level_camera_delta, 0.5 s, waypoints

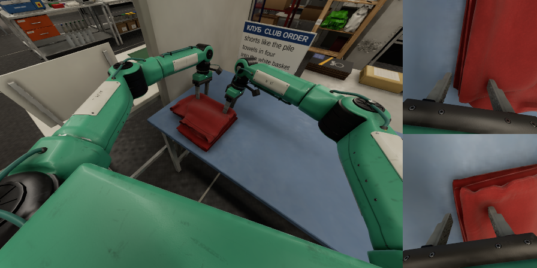R 141 471 532, -20 98 -9, -61 -19 -77, 66. L 4 472 649, -2 98 -20, -64 -17 -75, 66. Base. Head 18 52. Camera 529, 0 79 61, 100 0 0

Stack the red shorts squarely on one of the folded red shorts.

R507499509504501497500 L506499509503499497500 B500500500
